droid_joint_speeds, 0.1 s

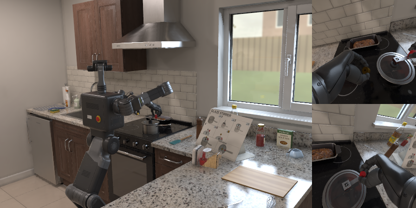R joints 108 20 -113 107 58 -80 144, 520 -47 173, 29 27 -92, 73 -68 3, 14, tips 15 30 125, 24 57 126, 6 60 125, -10 43 56, -22 42 51. L joints 74 54 -72 121 51 -70 89, 483 144 176, 9 -41 -91, -98 -21 0, 18, tips 15 -27 124, 24 -60 126, 6 -61 125, -11 -43 56, -22 -42 51. Torso joints 381. Base. Camera -1311 -1638 744, 74 64 -19, 65 -76 -3

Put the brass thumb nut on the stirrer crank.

[-0.02, -0.10, 0.04, -0.01, 0.12, -0.29, 0.29, 1.00, 0.000, 0.000, 0.000, 0.000, 0.000, 0.000, 0.000, 0.000, 0.000, 0.000, 0.000, 0.000, 0.000, 0.000, 0.000, 0.00, 0.00, 0.00, 0.00, 0.00, 0.00, 0.00, 0.97, 0.000, 0.000, 0.000, 0.000, 0.000, 0.000, 0.000, 0.000, 0.000, 0.000, 0.000, 0.000, 0.000, 0.000, 0.000, 0.000, 0.000, 0.000, 0.00]
